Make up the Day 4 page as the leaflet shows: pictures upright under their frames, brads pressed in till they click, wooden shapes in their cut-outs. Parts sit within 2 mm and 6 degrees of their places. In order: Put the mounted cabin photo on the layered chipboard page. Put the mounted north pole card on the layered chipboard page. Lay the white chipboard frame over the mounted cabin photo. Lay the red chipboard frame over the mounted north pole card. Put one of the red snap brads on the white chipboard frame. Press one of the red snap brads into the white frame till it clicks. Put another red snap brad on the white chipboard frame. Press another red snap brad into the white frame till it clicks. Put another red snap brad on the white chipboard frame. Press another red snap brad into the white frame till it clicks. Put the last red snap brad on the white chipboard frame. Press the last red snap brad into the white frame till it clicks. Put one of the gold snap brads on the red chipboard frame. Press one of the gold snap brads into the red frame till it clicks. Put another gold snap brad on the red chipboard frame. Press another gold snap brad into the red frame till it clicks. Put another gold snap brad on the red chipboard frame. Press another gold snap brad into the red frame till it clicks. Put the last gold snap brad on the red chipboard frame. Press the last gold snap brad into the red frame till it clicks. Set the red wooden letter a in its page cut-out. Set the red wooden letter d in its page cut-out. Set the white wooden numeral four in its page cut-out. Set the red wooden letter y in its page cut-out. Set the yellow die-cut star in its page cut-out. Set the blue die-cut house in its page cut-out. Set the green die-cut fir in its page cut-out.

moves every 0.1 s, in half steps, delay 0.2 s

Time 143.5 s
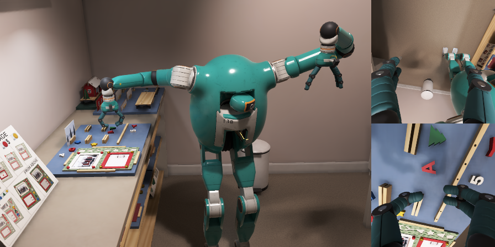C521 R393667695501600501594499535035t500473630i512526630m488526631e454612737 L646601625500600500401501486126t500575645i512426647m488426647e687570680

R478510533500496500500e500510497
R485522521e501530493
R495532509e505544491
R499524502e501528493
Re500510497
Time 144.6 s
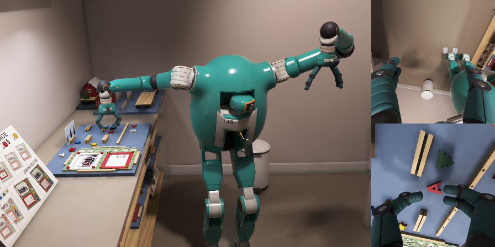C521 R388673703501600500592499539035t500473630i512526630m488526630e454618735 L646601625501600500401501486126t500575645i512426647m488426647e687570680

R502524501500498500500
R500514500
hold
hold
hold
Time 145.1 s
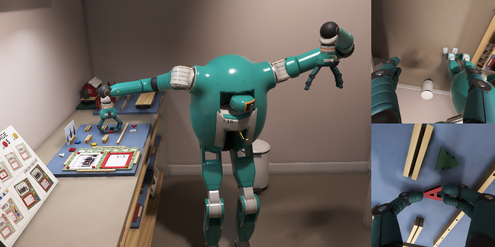C521 R389679703502600501591498542035t500473630i512526630m488526631e455621735 L646601625501600500401501486126t500575645i512426647m488426647e687570680

Rt500504500i500495500m500495500
hold
Rt500504500i500495500m500495500
Rt500503500i500495500m500495500
Rt500498499i500499500m500499500
Rt500501498i500498499m500498499
Rt500504497i500497498m500497498
Rt500506497i500496498m500496498
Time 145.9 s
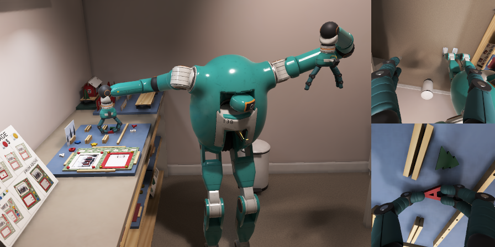C521 R389679703502600501591498541028t500476630i512521631m488521631e455621735 L646601625501600500401501486126t500575645i512426647m488426647e687570680

Rt500502499i500499499m500499499
Rt500502500i500498500m500498500
R500496500t500503500
R500490500i500497500m500497500
R498476496t500504499
R497460487500502500500i500496499m500496499
R494462464500508500500t500505498i500495498m500495498e478492489
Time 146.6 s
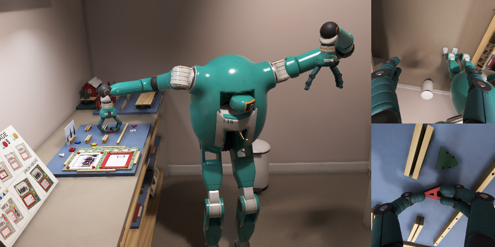C521 R389678703502600501591498541025t500477629i512520630m488520630e455620735 L646601625501600500401501486126t500575645i512426647m488426647e687570680

R486480432500516500500t500506498e460510473
R481496407498520499500t500507497i500494498m500494498
R479500400500522500500
R479500400501522498500
R479500400500520500500
